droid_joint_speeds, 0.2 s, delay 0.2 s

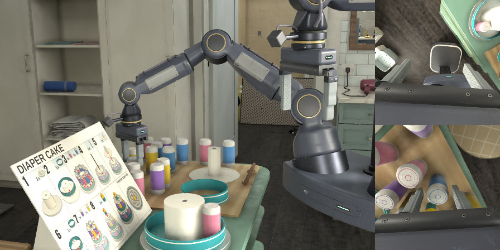R joints 40 44 8 63 -24 64 -42, 495 -547 96, 0 0 -100, 27 -96 0, 59. L joints -23 13 -1 85 -18 90 24, 416 161 376, 0 0 -100, 0 -100 0, 110. Torso joints 577. Base. Camera 1102 884 576, -48 -85 -23, -87 50 -2

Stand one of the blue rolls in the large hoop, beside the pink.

[0.00, 0.00, 0.00, 0.00, 0.00, 0.00, 0.00, 0.70, 0.00, 0.00, 0.00, 0.00, 0.00, 0.00, 0.00, 0.00, 0.000, 0.000, 0.000, 0.00]
